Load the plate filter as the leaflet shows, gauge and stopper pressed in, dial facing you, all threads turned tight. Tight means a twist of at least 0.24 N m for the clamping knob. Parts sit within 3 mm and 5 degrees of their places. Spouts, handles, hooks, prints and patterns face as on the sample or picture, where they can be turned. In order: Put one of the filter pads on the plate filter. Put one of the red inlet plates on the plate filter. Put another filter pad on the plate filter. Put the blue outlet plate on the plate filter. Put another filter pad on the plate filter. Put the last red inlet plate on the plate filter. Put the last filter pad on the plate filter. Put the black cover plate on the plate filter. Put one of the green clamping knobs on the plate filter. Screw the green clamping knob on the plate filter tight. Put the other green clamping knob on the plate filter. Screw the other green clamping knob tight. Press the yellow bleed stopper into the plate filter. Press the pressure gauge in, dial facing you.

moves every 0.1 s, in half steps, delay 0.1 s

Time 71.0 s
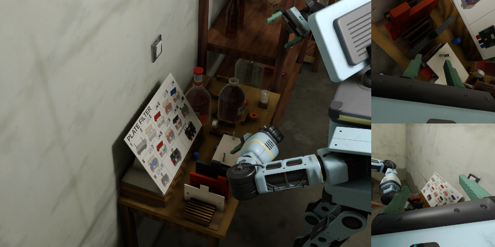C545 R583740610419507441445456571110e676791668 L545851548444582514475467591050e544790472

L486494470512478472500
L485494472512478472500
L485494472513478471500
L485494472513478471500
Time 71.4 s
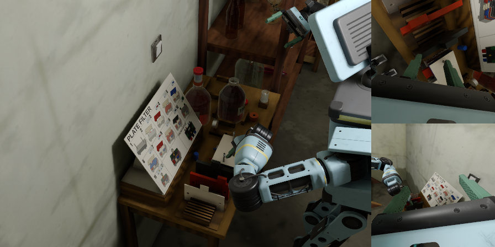C545 R583740610419507441445456571110e676791668 L542850542460591514454467582050e544789461

L485494472512480472500
L487494473512480472500
L487492473512478472500
L485492472512478472500
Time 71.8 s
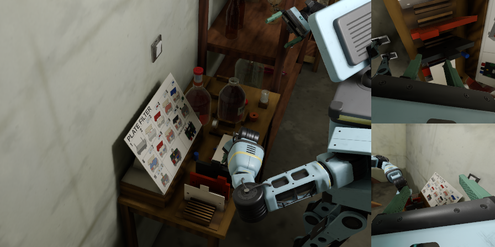C545 R583740610419507441445456571110e676791668 L538848536478596518435472570050e547787450

L485492472513478471500
L487494473513478471500
L486496475512478472500
L486496475512478472500
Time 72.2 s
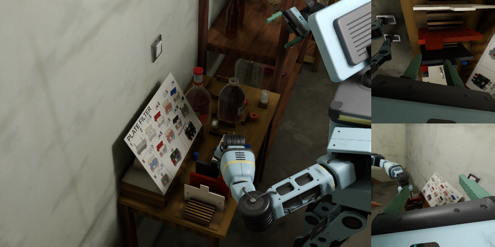C545 R583740610419507441445456571110e676791668 L535846530496597525419482555050e550786441

L486496475511480474500
L487496477510482476500
L490496484508486481500
L493498487506490488500
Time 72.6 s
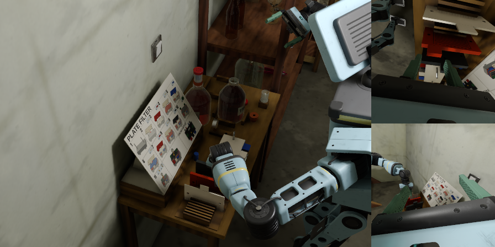C545 R583740610419507441445456571110e676791668 L532846525510594533409495541050e553785435

hold
hold
hold
L502512505
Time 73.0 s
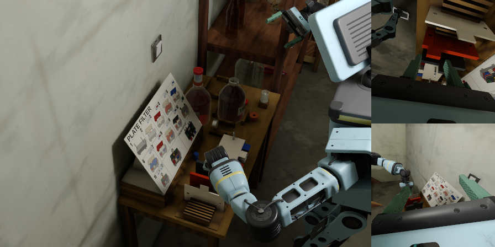C545 R583740610419507441445456571110e676791668 L531845523514592537407499537050e554785433

L503526511
L505538512497500501500e494510515
L505544512e493512517
L502534510499500502500
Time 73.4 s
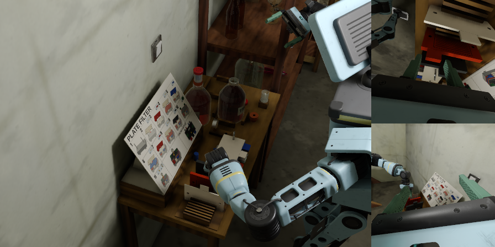C545 R583740610419507441445456571110e676791668 L532850525514592536407500537050e553787435

L503524504
L499508502
hold
hold
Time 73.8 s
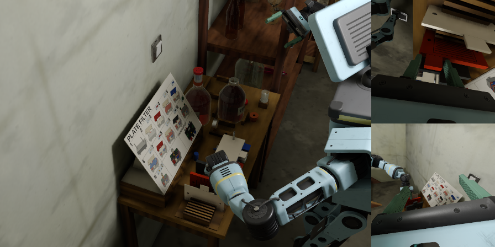C545 R583740610419507441445456571110e676791668 L532856526513593535407499537050e553789437

L500500500500500500479
hold
hold
hold
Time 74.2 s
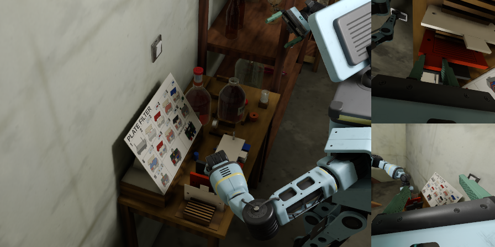C545 R583740610419507441445456571110e676791668 L532856526513593535407499537036e553789437

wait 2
L500492500500500500490
L500478500
L498452499
L500430500
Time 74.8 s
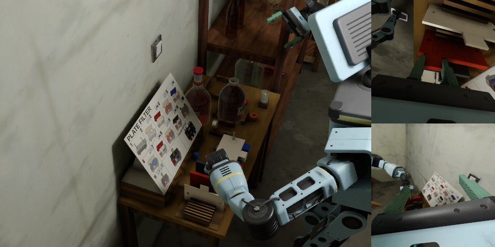C545 R583740610419507441445456571110e676791668 L532852526513593535407499537035e553788436

L499412502
L499402502
L501406503499502502500
L503420504497506505500e492466503
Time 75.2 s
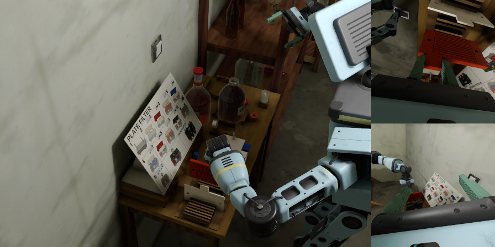C545 R583740610419507441445456571110e676791668 L532833526513593535407499537035e552782435

L504448509495510513500e490472511
L507476513492516520500
L510498515490520524500
L511510517489520526500
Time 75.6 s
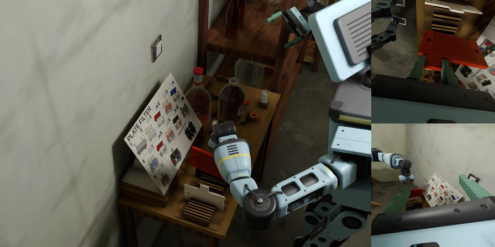C545 R583740610419507441445456571110e676791668 L534823528505595530412490546035e550777437

L511512517488522528500
L511510517488522528500
L511510517488522528500
L511512517488522528500
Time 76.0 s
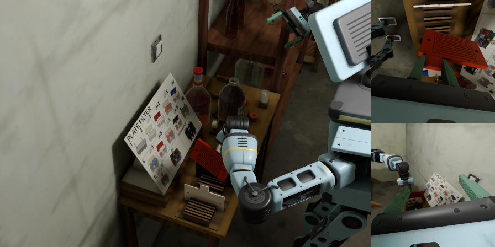C545 R583740610419507441445456571110e676791668 L536826532489597522424478561035e548777442

L510510519488522528500
L510510519488522528500
L510510519488522528500
L510510519488520528500
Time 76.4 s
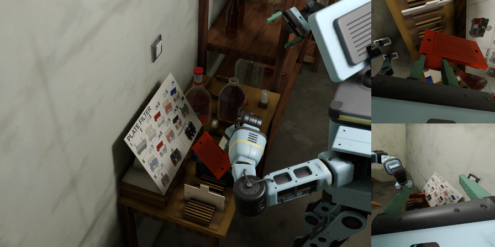C545 R583740610419507441445456571110e676791668 L538829536472595516441470575035e545777450

L510508519488520528500
L510508519488522528500
L510508519490522528500
L510510519490522528500
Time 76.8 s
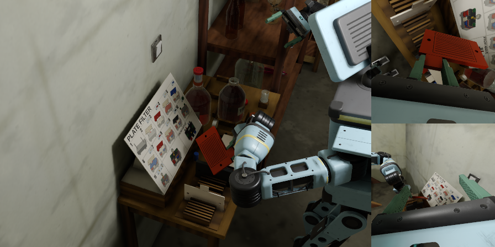C545 R583740610419507441445456571110e676791668 L541831540455588514461467586035e543778458

L512510520488522528500
L512510520488522528500e494500546
L511512522488520528500
L511512522488520528500
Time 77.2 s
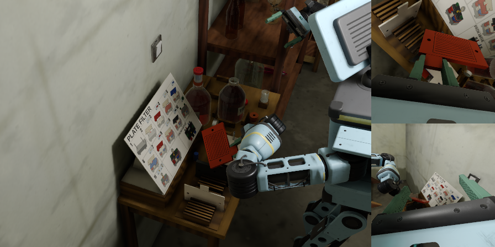C545 R583740610419507441445456571110e676791668 L543833544439578515483468593035e542779467

L512514520488522528500
L512516520488522528500
L511520522488522528500
L513522523488522528500
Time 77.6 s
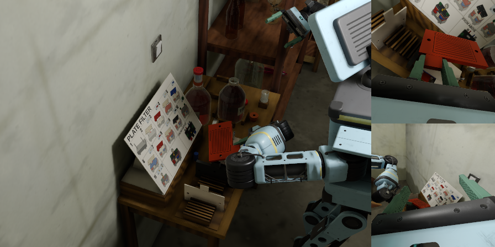C545 R583740610419507441445456571110e676791668 L546836549426565519504476597035e541781478

L514526521488520528500
L514528521488520528500
L515530524488522528500
L515528524489522526500
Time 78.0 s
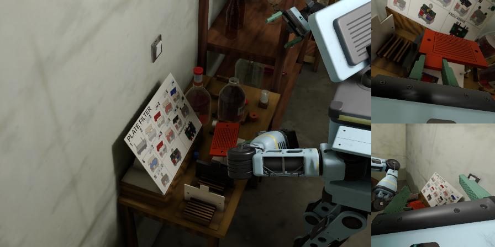C545 R583740610419507441445456571110e676791668 L549842554418550527524488596035e543784488

L513528518491518522500
L510526515492514519500
L506518510494508511500
L503510504498504504500
